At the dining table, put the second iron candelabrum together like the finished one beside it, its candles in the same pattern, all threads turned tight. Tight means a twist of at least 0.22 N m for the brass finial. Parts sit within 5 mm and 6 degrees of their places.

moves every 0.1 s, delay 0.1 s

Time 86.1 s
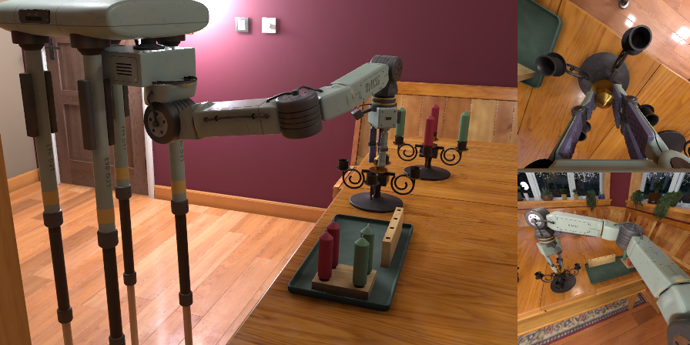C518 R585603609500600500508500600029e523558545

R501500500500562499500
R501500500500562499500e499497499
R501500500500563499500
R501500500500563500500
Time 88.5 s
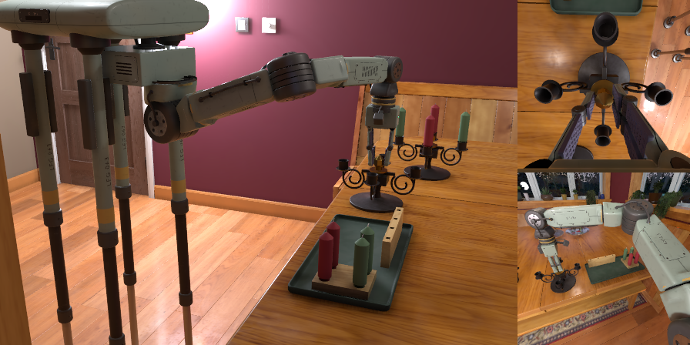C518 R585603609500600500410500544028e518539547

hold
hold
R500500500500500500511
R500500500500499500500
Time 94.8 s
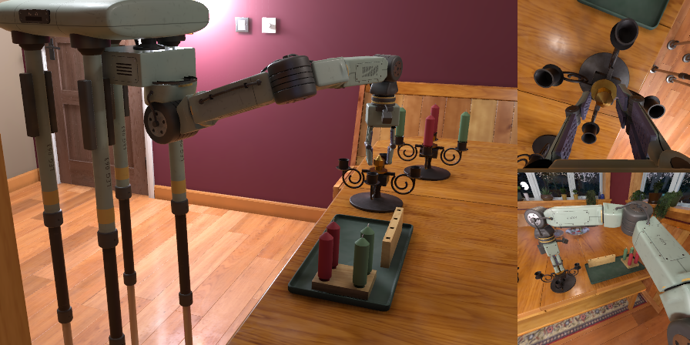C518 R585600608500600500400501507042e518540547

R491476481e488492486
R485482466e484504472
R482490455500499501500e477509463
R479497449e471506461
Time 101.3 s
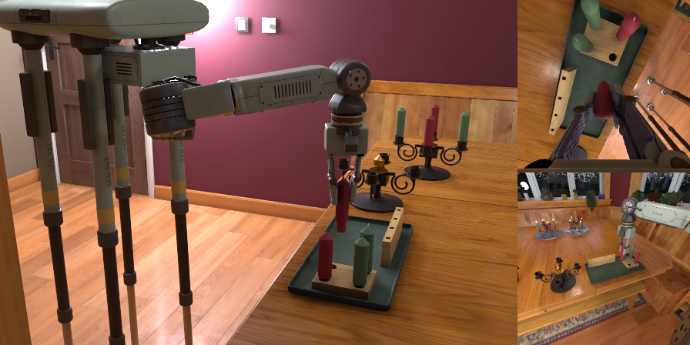C518 R547595523500600499400500503025e462546504

R521487549
R521487548
R521487548
R520487548
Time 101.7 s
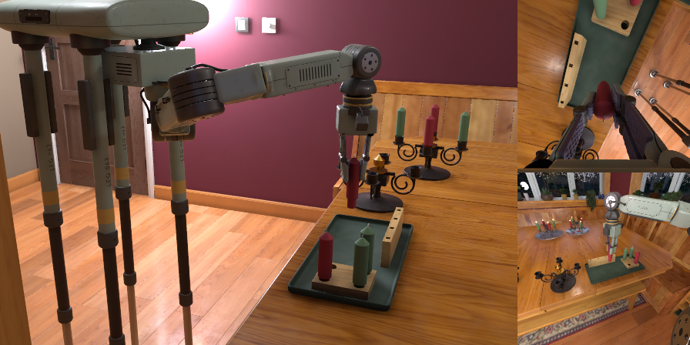C518 R556589543500600499400500503025e476541510

R520487549e535492519
R520487550
R521487548
R521486548
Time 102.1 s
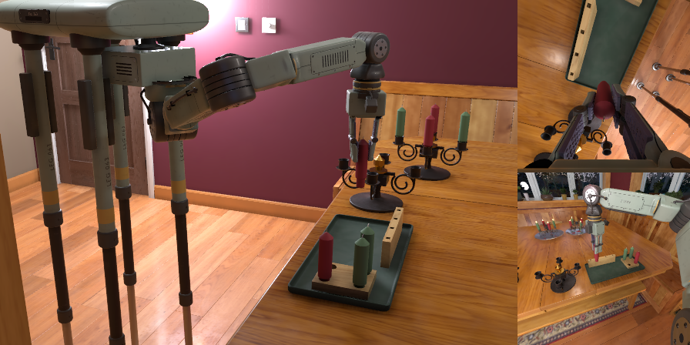C518 R565584564500600499400500503025e490537519

R521486550
R520487549
R520487548
R521487549
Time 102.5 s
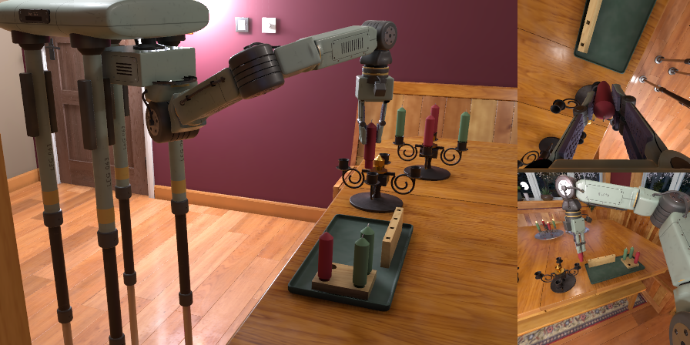C518 R574578584500600499400500503025e504532533

R521488549
R520489548
R520490548e527501543
R521493549
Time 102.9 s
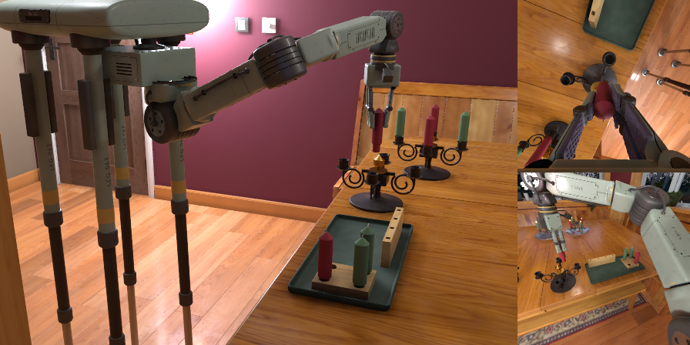C518 R582573605500600500400500503025e516531550

R521497550
R520504547
R518512542
R513520530
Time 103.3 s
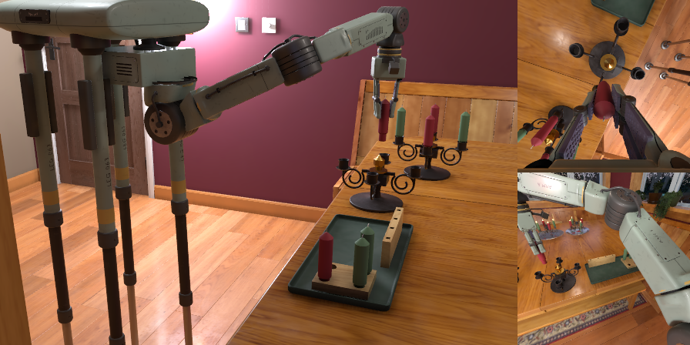C518 R591573625500600500400500503025e525534570

R508524517
R504522507
R501516502
R500508500
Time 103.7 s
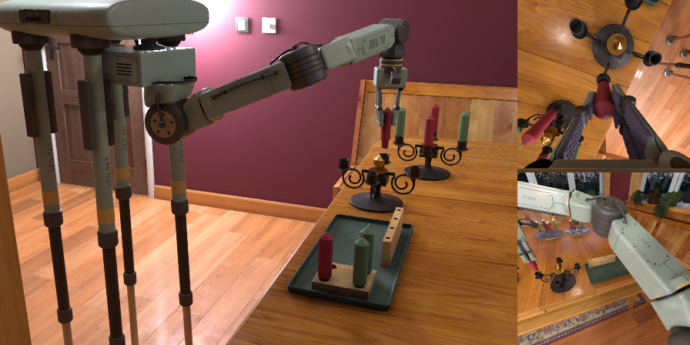C518 R594582632500600500400500503025e527538573

hold
hold
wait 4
R500501499
R501504499
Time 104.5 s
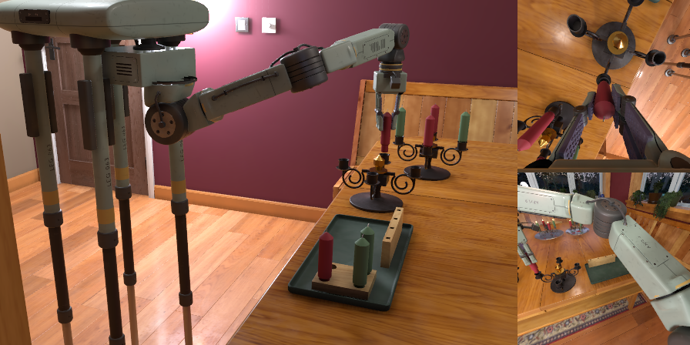C518 R594583632500600500400500503025e528538572

R501506499500499500500
R501506500500494500500
R500505500500488500500
R500506500500484500500
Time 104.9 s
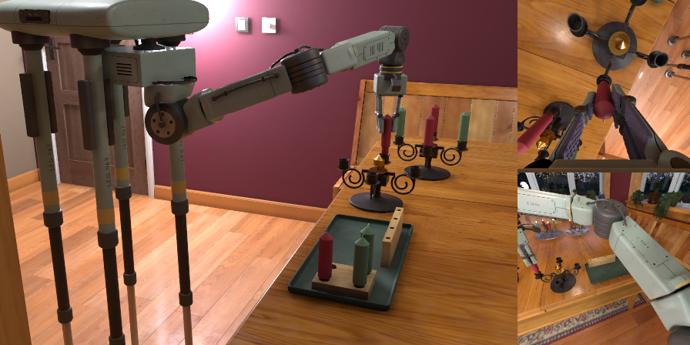C518 R594585631500600500400500498025e528539572

R500506500500482500500
R500506500500486500500
R500506500500492500500
R500505500
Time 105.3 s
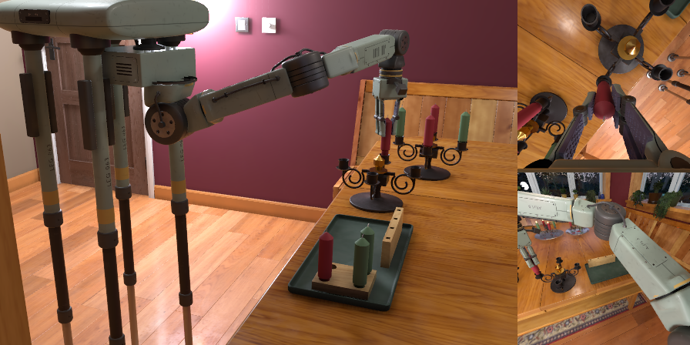C518 R594588631500600500403500476025e528541571

R500505500
R500506500
R500505500
R500503500
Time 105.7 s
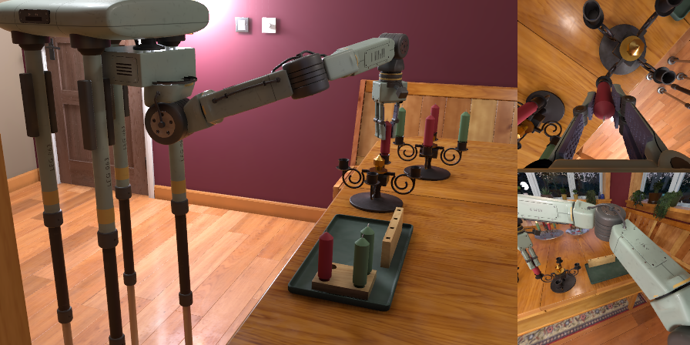C518 R594590632500600500403500475025e529542571

hold
hold
R500501500500500500518
hold
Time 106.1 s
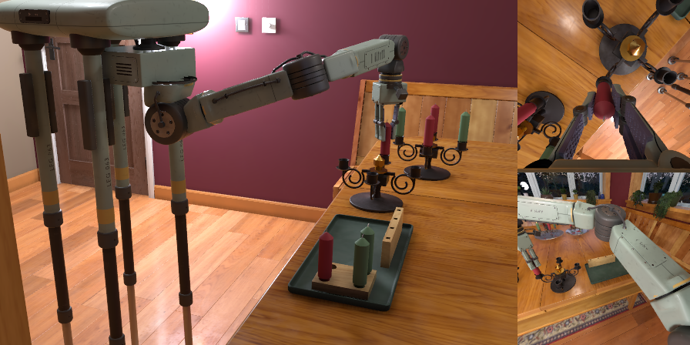C518 R594591632500600500403500476025e529542570

R500500500
hold
hold
hold
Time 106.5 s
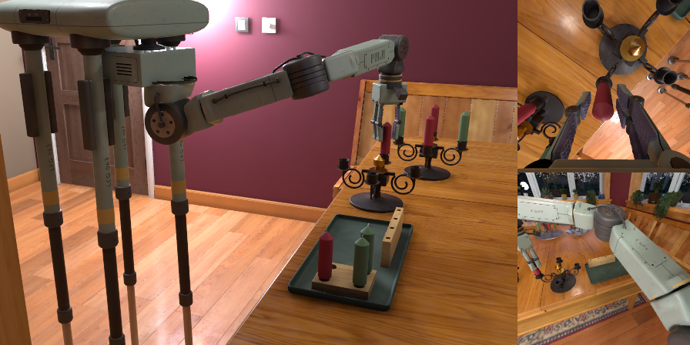C518 R594591631500600500403500476044e529542570

hold
hold
R500497500
R500490500
R500482500
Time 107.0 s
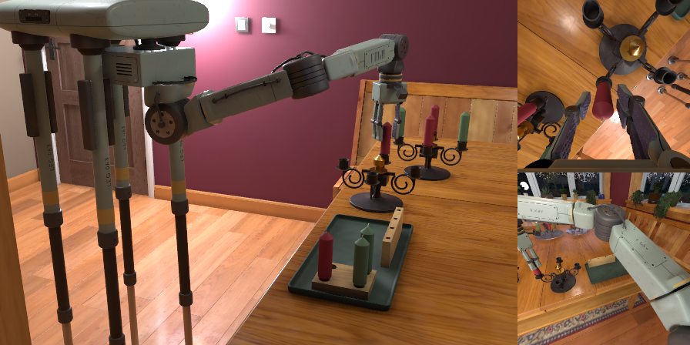C518 R594589632500600500403500475044e528541571

R500474500
R499470499
R498469495
R496474486
